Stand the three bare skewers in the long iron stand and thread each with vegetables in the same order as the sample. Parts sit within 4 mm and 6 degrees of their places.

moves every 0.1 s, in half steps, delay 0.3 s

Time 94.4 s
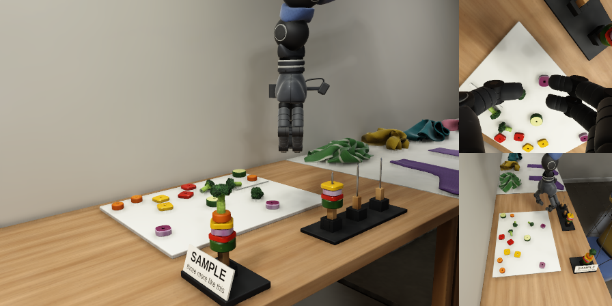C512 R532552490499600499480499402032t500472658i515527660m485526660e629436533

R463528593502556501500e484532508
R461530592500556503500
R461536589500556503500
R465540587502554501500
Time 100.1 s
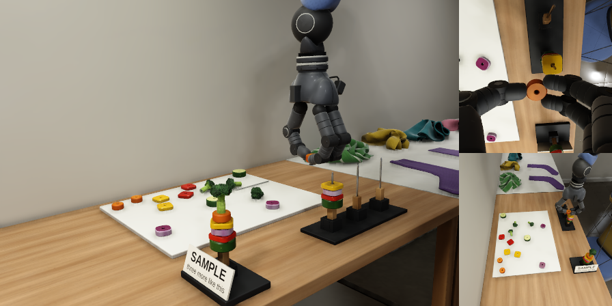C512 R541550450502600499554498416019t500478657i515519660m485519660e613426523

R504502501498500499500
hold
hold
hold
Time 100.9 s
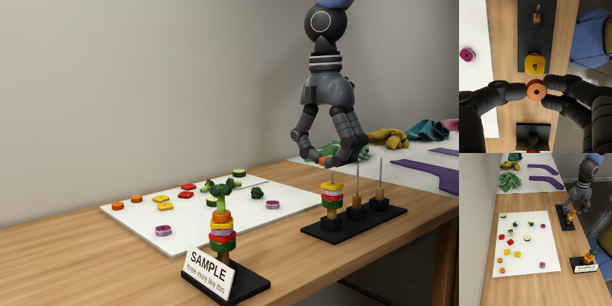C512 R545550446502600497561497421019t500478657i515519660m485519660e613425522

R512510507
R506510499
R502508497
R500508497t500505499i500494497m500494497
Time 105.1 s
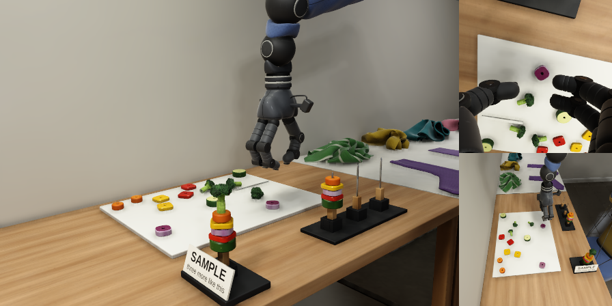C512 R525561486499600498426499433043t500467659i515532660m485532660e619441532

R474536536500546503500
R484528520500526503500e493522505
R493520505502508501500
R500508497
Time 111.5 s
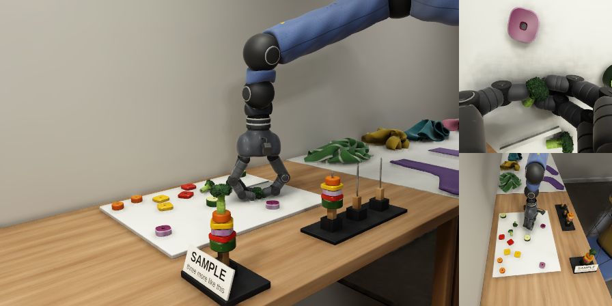C512 R515585501498600500401498485010t500482657i515521659m485508659e612459535

R502472494499500502500
R510452480491502508500t500504498i500495499m500496498
R524440466482504516500e585498528
R535438456474508523500t500505498e617502536
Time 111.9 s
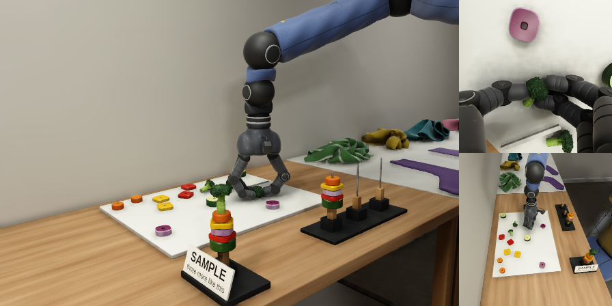C512 R515583501497600499401497485010t500482657i515521659m485508659e612458535

R535440449466510527500i500494498m500495498e639522540
R538442446462510529500t500506497e650544539
R540444443459512529500t500507497i500493497m500494497e656560534
R540444440456512529500e654568524
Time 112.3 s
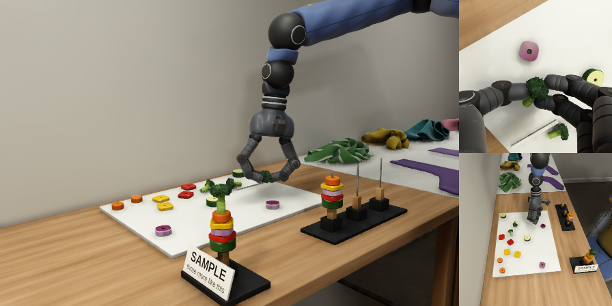C512 R520571493484598485402482491010t500481658i515521660m485508659e629456540

R542444437455510531500
R546446432452510531500
R547446428448510530500
R548446423445508531500
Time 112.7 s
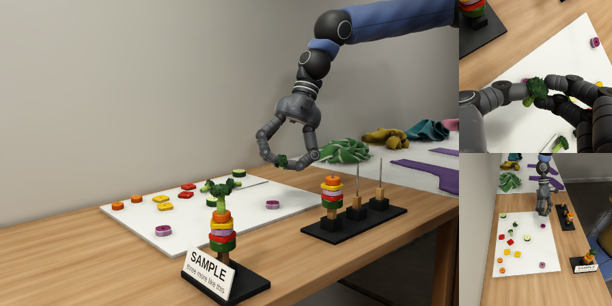C512 R528558480461583461408461509010t500482658i515521660m485508659e660466546

R552450418444508529500e629568479
R552458418442510528500e611554475
R548474423445508521500e580550479
R542492434454504513500
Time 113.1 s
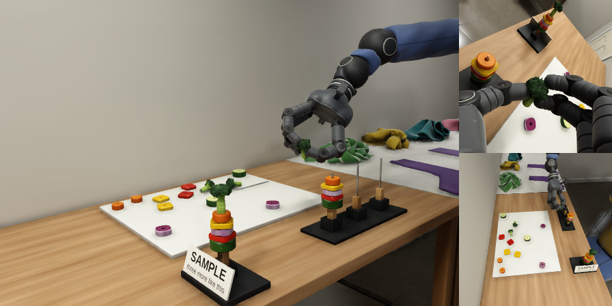C512 R538546463442554439420450532010t500482658i515521660m485508659e690482546

R526510457469502506500
R512518481486502502500
R503514492494500501500
R501504496
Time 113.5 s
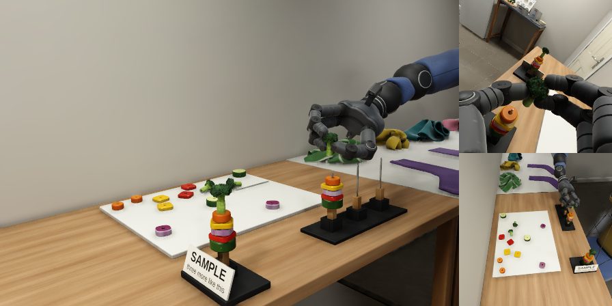C512 R547541448433523429428456553010t500482658i515521660m485508659e706492542

hold
hold
R504506498498500499500
R503514500495500496500
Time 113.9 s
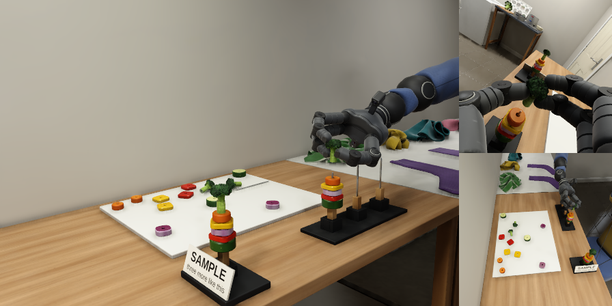C512 R548543447433520429428458556010t500482658i515521660m485508659e707494542

R504518501497500495500
R503516500497498495500
R500512497
R495508493
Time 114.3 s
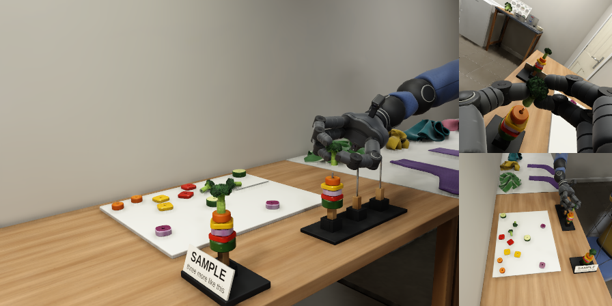C512 R548546448433520428428460556010t500482658i515521660m485508659e707494542

R493506492
R495504493
R498508496
R500512497
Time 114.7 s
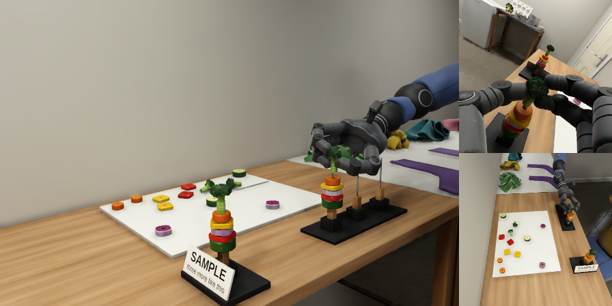C512 R548549447434520427427462556010t500482658i515521660m485508659e705495542

R501514498
R502508497t500505498i500495498m500496498
Rt500502499i500498499m500499499
R502498497t500499500i500501500m500501500
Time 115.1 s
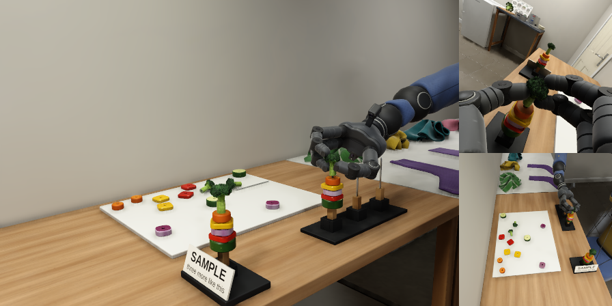C512 R547551447434520428426462556009t500482658i515521660m485508659e704495543

Rt500498500i500502500m500502500
Rt500497500i500503500m500503500
Rt500496500i500504500m500504500
Rt500487500i500512500m500520500
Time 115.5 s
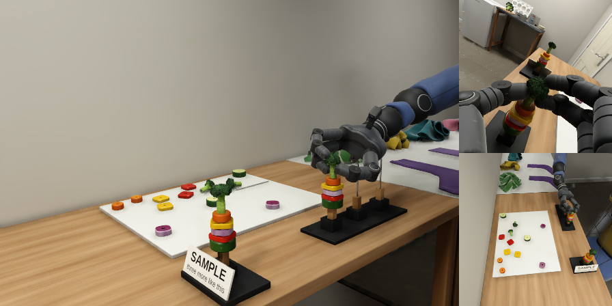C512 R548552447434520427427462556012t500481658i515522660m485509660e704496543

Rt500490500m500518500
Rt500494501i500505500m500514500
Ri500498500m500505500
Ri500495499
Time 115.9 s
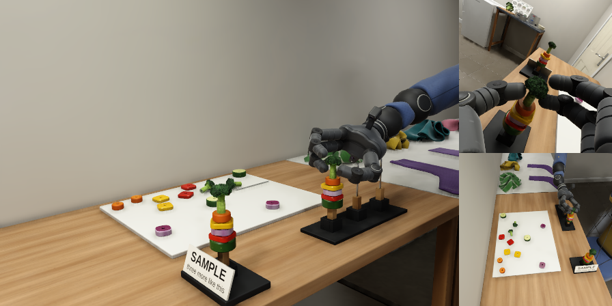C512 R547552447434520427427462556029t500473658i515530660m485520660e704496543

Ri500497500
Ri500498500
hold
hold
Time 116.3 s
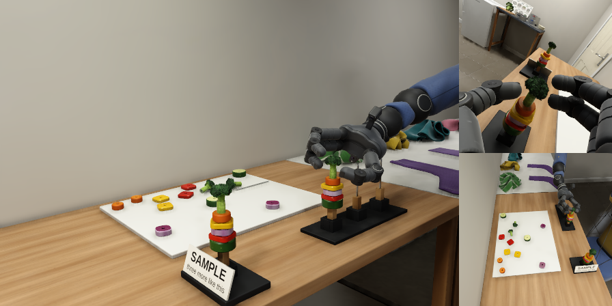C512 R548552447434520427427462556037t500470659i515530660m485529660e704496543

R508496506502500497500
R518490516507500495500
R529484525509500495500
R532476533512500494500t500496500i500504500m500504500
R527456537528494504500t500495500i500505500m500505500
R517436539544484515500
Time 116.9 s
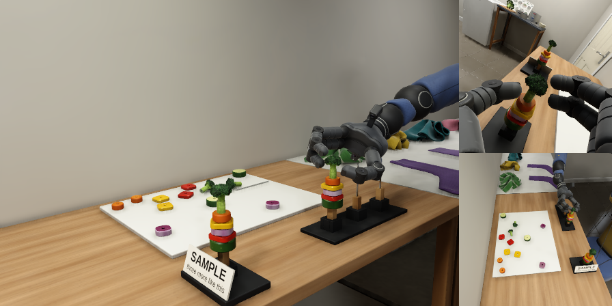C512 R549551449434523428426462556037t500470659i515529660m485529660e707495542

R494436549556478519500
R469450555564472520500e459464516
R444472555566466519500e412450527
R421490555572462516500e378442539
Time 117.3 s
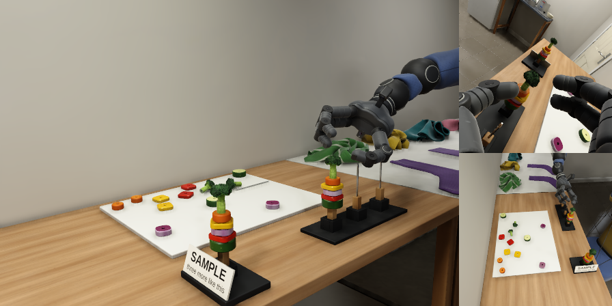C512 R555543458437535431425449543045t500465659i515533660m485533660e718492538

R413510546567460509500e356456537
R412522537562460505500e348476531
R415528530558458505500e346478521
R417532524556456503500
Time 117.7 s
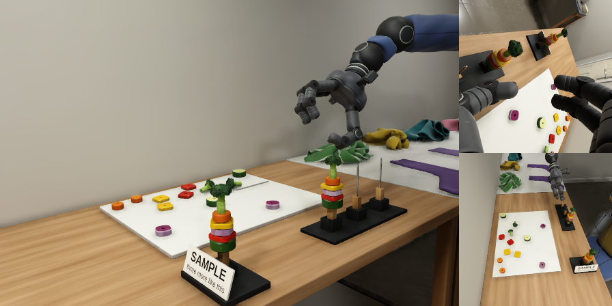C512 R545538471445558439430429495046t500465659i515534660m485534660e701482543

R420536521552456498500
R421538519549456496500
R422538518547454496500
R425542515543452493500e348448467
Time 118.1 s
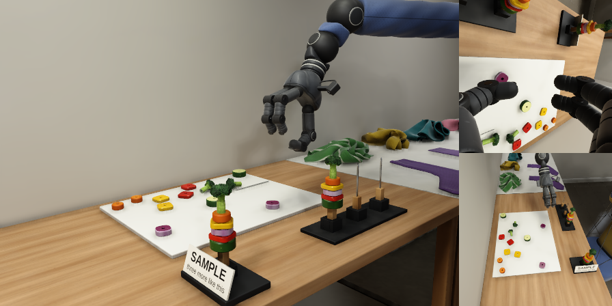C512 R527545480460579453444438445046t500465659i515534660m485534660e667476548

R426542513540454491500e347450456
R429542513537454488500e351454446
R430544511536452487500
R433546511532454485500
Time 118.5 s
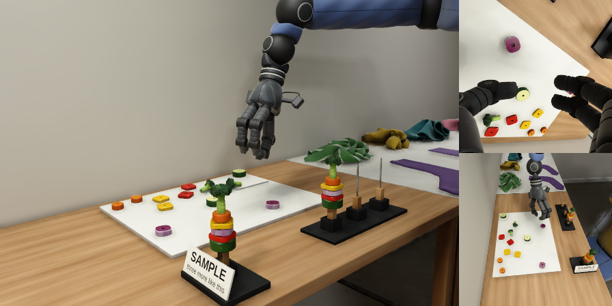C512 R510555485476592470469463412046t500465659i515534660m485534660e634465543

R438552507528460484500e363476425
R445550505523470487500e387468427
R465536503514484496500e429484452
R486522502506494499500e469502481
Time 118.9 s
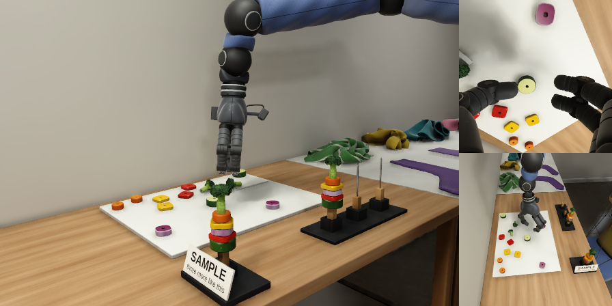C512 R495566489493599488501488401046t500465659i515534660m485534660e603457531

R499512502
hold
R499498494
hold
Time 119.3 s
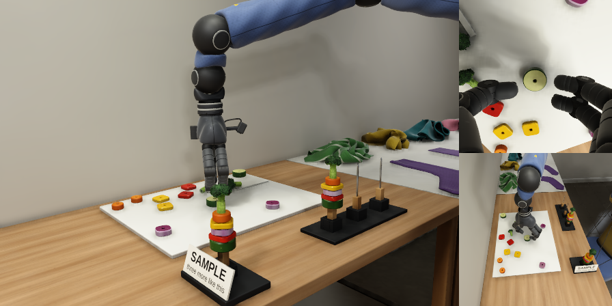C512 R488575491501600497515497401046t500465659i515534660m485534660e588453521

hold
R500500497
R502512497
R504526495
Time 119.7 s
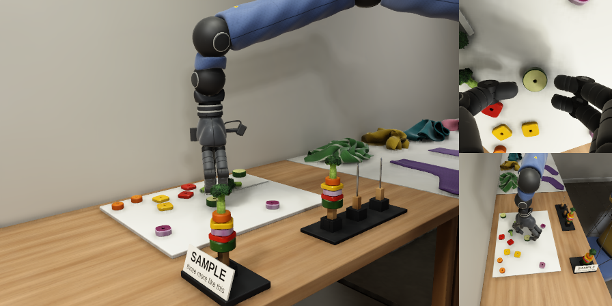C512 R487575490500600497515497401046t500465659i515534660m485534660e587453520

R501534496
R500532497
R500524497
R501516496
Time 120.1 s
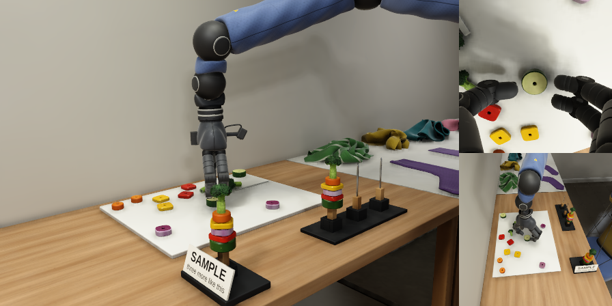C512 R488579490500600497515497401046t500465659i515534660m485534660e587455521

R502508497
hold
hold
Rt500503500i500496500m500496500
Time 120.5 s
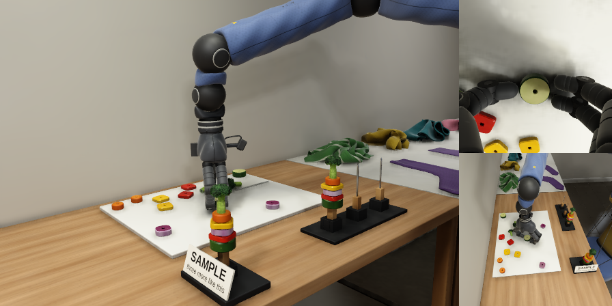C512 R487585490500600497515497401046t500465658i515534660m485534660e585459521

Ri500495500m500495500
Rm500495500
Rt500506501i500495500m500495500
Ri500495500m500495500
Ri500495500m500495500
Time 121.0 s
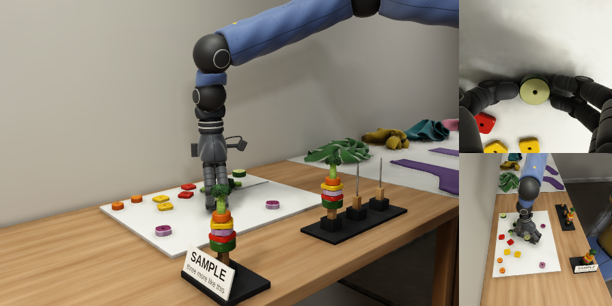C512 R487585490500600497515497401042t500467658i515531660m485531660e585459521

Rt500498500i500499500m500499500
Rt500502499i500498499m500498499
Rt500505498i500495498m500496498
Rt500508497i500494497m500494497
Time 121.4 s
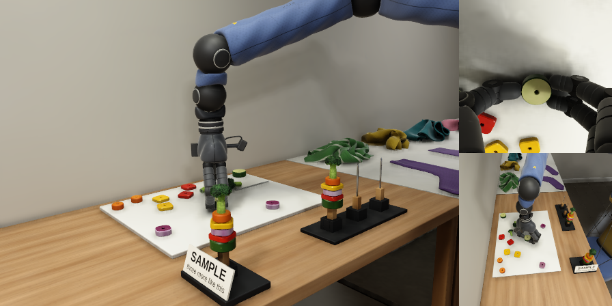C512 R487585490500600498515498401034t500470658i515527660m485526660e585459521

hold
Rt500509498i500493498m500493498
Rt500508498
Ri500493498
hold
R502498497
R502490497
R504476495
R513454490500498500500
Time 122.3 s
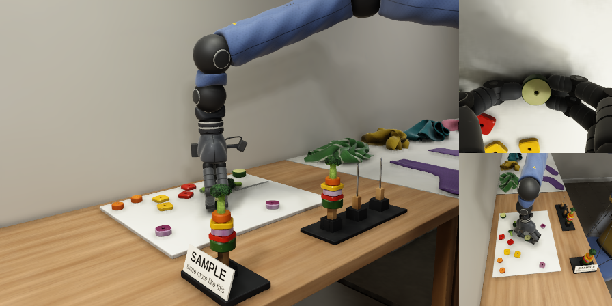C512 R487585490500600497515497401031t500472657i515526659m485525660e585459521

R526436483500496500500e522462502
R541422474500492500500
R553416468501488498500
R560416466501486498500
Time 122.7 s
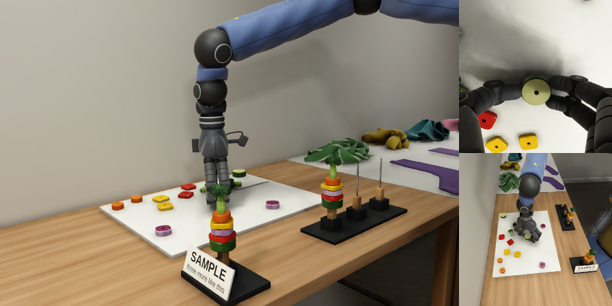C512 R489580490500600497515497401031t500472657i515526659m485525660e587456522

R561420464500486497500e545454507
R561422464500486497500e545454505
R563422463500486497500e546458506
R568424462500486497500e549460506
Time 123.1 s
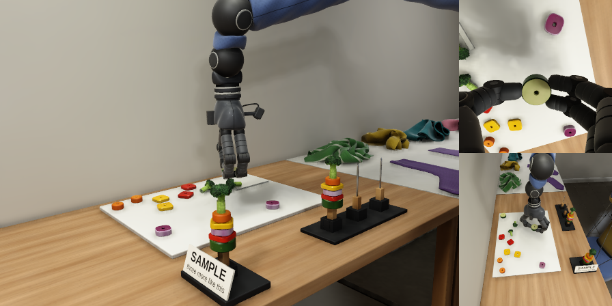C512 R500563483500600498523498403031t500472657i515526659m485525660e597445523

R569428460498486499500e550460504
R572430460500486497500
R575434460498486496500
R575440460498486496500
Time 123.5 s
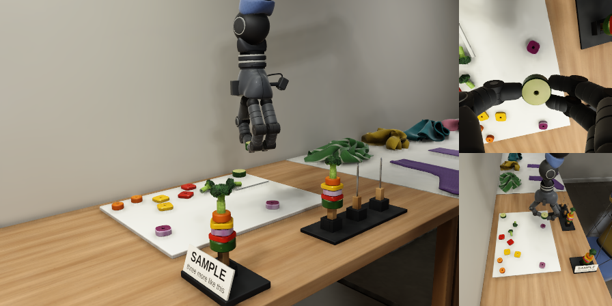C512 R514546476500600498534498406031t500472657i515526659m485525660e609434525

R581446459500484497500e557468502
R585460457500482497500e564446490
R587476457500482497500e563454491
R587504461497482498500e559466496
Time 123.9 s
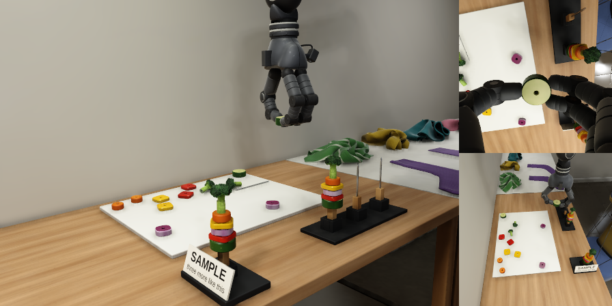C512 R530532468500600498544498410031t500472658i515526659m485525660e621426526

R581538472497482498500e546490506
R562568483500486497500e518522519
R542586492500490497500e496546528
R525578497e492548527
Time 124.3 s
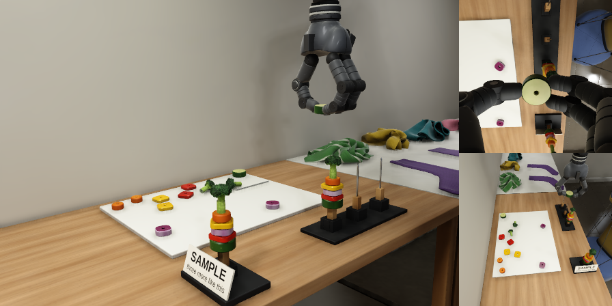C512 R549528459501600498555498417031t500472658i515526659m485525660e635416523

R516560500e493540522
R511534499e500526516
R508512499e509514512
R506502499e509510507
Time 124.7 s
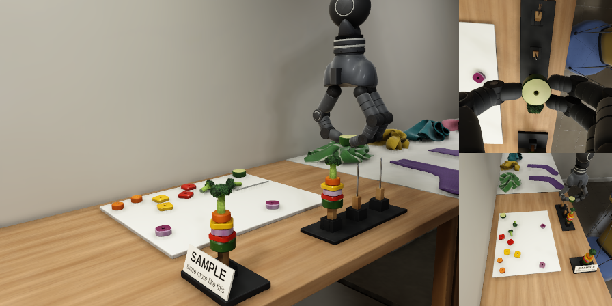C512 R560545458502600498562497421031t500472658i515526659m485525660e634422527

Re508506506
hold
hold
R511504511
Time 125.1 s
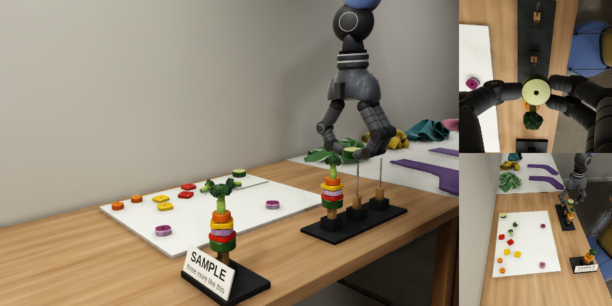C512 R562550458502600498562497421031t500472658i515526659m485525660e634425529

R523510523
R521510519
R514508508
R506508502
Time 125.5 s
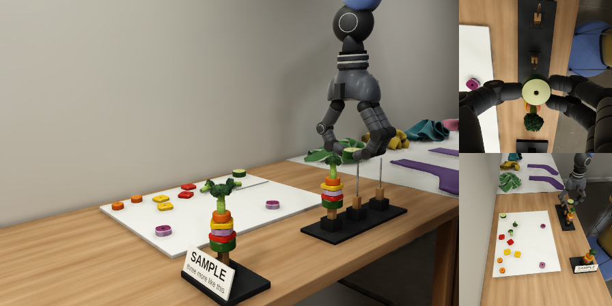C512 R562550459502600498562497421031t500472658i515526659m485525660e636426530

R501508498
R501508496
R501508496
R500508497
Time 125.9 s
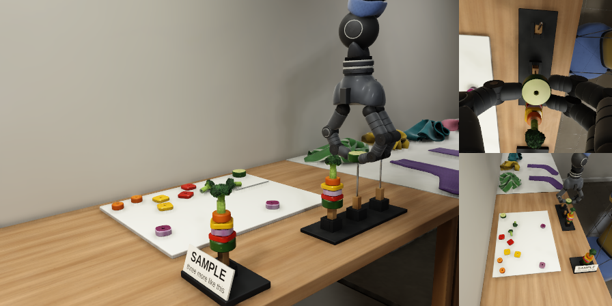C512 R565553463502600498562497421031t500472658i515526659m485525660e639429532

R501512498e501510506
R502524497e497516508
R501536496e490524510
R500540497e489528511
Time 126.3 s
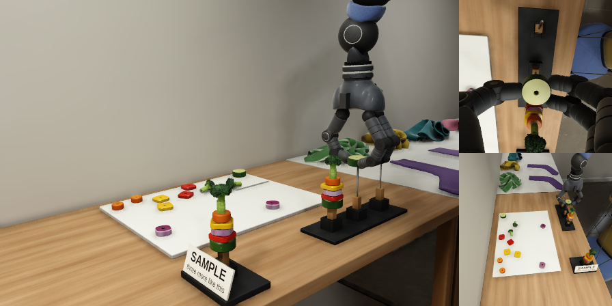C512 R565555463502600498562497421031t500472658i515526659m485525660e638431533

R500540497e489532514
R501540498e490530513
R501538498e491528511
R500526497e495524509
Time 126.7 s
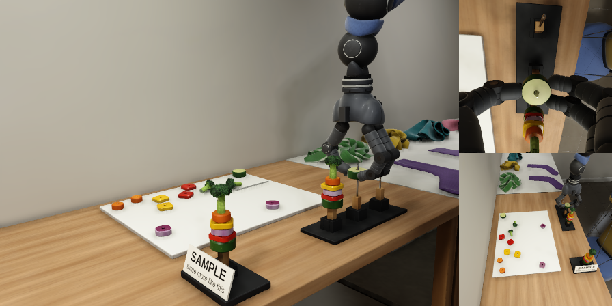C512 R565563462502600498562497421031t500472658i515526659m485525660e635434533

R501514496t500506498i500495498m500495498e499518507
R500504497t500502499i500498499m500498499e505510507
Rt500499500i500501500m500501500e506506505
Rt500498500i500502500m500502500
